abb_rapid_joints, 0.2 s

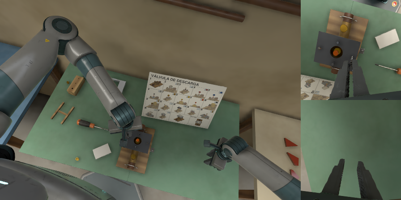R joints 85 72 -121 118 69 -60 -30, 427 -434 148, 0 0 -100, 99 -12 0, 31. L joints 85 9 -114 126 68 -73 -27, 371 -25 205, 3 -4 -100, -52 85 -5, 8. Torso joints 926. Base. Camera 165 -131 1037, 45 8 -89, 36 -93 10
T_ROB_R: MoveAbsJ [84.7,72.0,-121.4,118.4,68.7,-59.6,-30.0], vmax, fine, tool0;
T_ROB_R: g_MoveTo 30.5;
T_ROB_L: MoveAbsJ [84.8,9.4,-113.7,126.1,67.5,-72.5,-27.3], vmax, fine, tool0;
T_ROB_L: g_MoveTo 7.9;
Set_torso [926.1];
Set_base [0.0,0.0,0.0];

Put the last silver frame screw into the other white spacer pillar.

T_ROB_L: MoveAbsJ [85.0,9.4,-114.5,125.9,67.4,-71.5,-31.9], vmax, fine, tool0;
T_ROB_L: g_MoveTo 0.0;
Set_base [0.1,0.0,0.0];
